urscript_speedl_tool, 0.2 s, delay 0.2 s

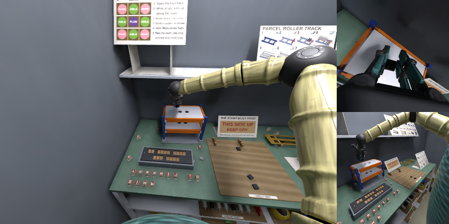R 62 450 752, 7 78 62, 94 -25 21, 26. Base. Camera 805, 0 58 81, 100 0 0

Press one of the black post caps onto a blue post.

speedl(in_tool([0.111, -0.159, 0.142, 0.07, 0.36, 0.60]), a=5)
rq_move(225)
set_base([0.000, 0.000, 0.00])
